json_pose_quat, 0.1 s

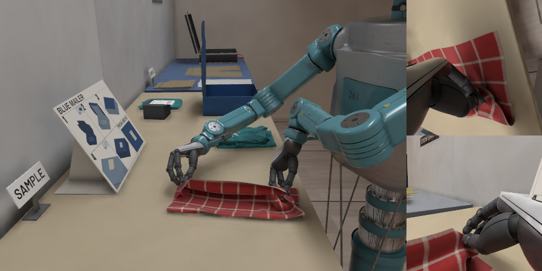R 633 -111 56, 27 72 -64, 90 6 44, 0, tips 18 42 123, 25 55 125, 4 56 125. L 376 22 44, 27 75 -61, -45 65 61, 0, tips 11 -52 120, 19 -48 123, 2 -56 126. Base. Camera 830 747 503, -27 -90 -34, -95 30 -2
{"right": {"position": [0.633, -0.111, 0.056], "rotation": [0.128, -0.555, -0.715, -0.404], "gripper": 0.000, "thumb": [0.018, 0.042, 0.123], "index": [0.025, 0.055, 0.125], "middle": [0.004, 0.056, 0.125]}, "left": {"position": [0.376, 0.022, 0.044], "rotation": [0.220, -0.158, 0.883, 0.384], "gripper": 0.000, "thumb": [0.011, -0.052, 0.120], "index": [0.019, -0.048, 0.123], "middle": [0.002, -0.056, 0.126]}, "base": [0.000, 0.000, 0.000]}

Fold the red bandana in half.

{"right": {"position": [0.629, -0.120, 0.038], "rotation": [0.138, -0.554, -0.703, -0.424], "thumb": [0.019, 0.068, 0.110], "index": [0.019, 0.036, 0.116], "middle": [0.005, 0.048, 0.121]}, "left": {"position": [0.373, 0.017, 0.035], "rotation": [0.234, -0.154, 0.873, 0.398], "thumb": [0.018, -0.067, 0.112], "index": [0.020, -0.037, 0.117], "middle": [0.005, -0.046, 0.120]}}
